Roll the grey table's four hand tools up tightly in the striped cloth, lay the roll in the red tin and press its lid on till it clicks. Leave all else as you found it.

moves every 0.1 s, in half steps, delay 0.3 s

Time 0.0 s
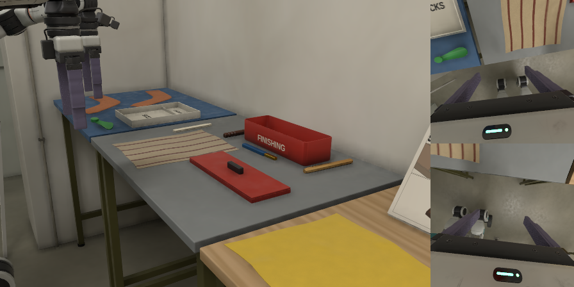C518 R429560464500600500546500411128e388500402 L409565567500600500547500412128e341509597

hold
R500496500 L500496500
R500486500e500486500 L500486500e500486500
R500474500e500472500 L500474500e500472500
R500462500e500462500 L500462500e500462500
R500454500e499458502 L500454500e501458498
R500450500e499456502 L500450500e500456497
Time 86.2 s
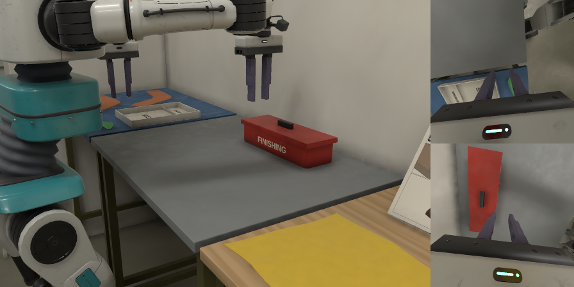C518 R534566540500600500414500450036e519505467 L424573597500600500412500453040e352507620

hold
hold
hold
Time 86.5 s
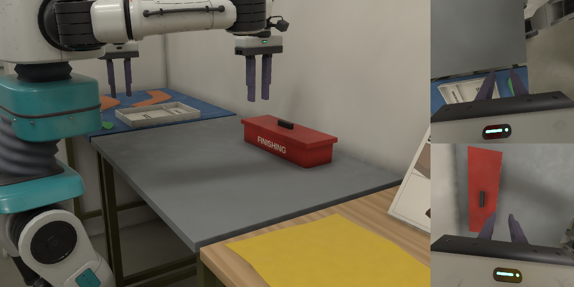C518 R534566540500600500414500450036e519505467 L424573597500600500412500453040e352507620

done
